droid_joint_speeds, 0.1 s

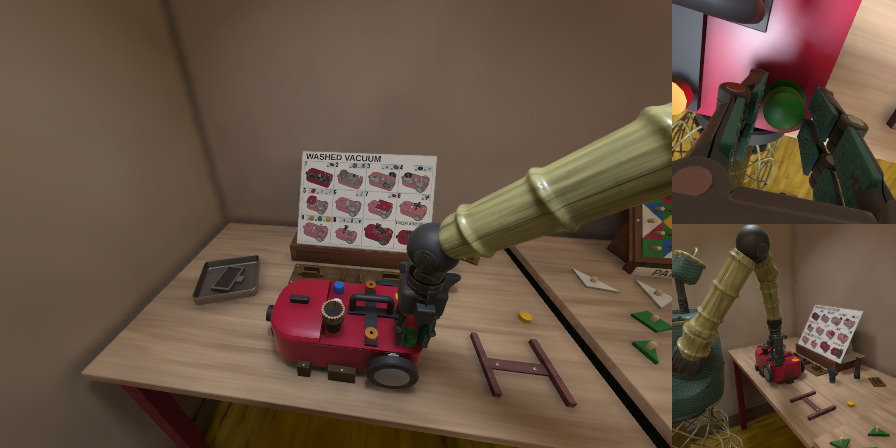R joints 149 15 40 132 -49 -42 60, 496 -21 151, 1 0 -100, 21 -98 0, 39. Torso joints 590. Base. Camera 135 29 626, 81 28 -52, 33 -94 0

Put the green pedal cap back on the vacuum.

[0.06, 0.05, 0.04, 0.00, 0.07, -0.08, -0.04, 0.65, -0.001, 0.000, 0.000, 0.00]
